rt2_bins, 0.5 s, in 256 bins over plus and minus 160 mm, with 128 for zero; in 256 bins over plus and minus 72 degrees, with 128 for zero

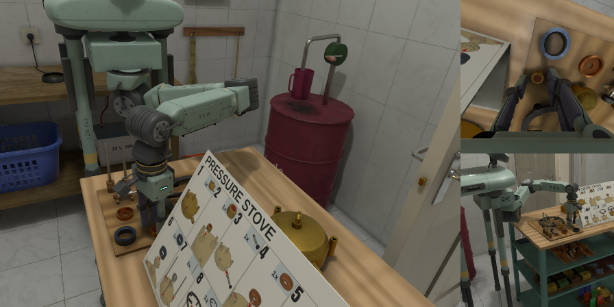R 649 -53 45, 0 0 -100, -96 -28 0, 38. Base. Camera 1225 -196 563, -76 43 -49, 46 89 7

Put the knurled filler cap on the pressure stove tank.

0 128 128 118 128 128 128 175 128 128 128
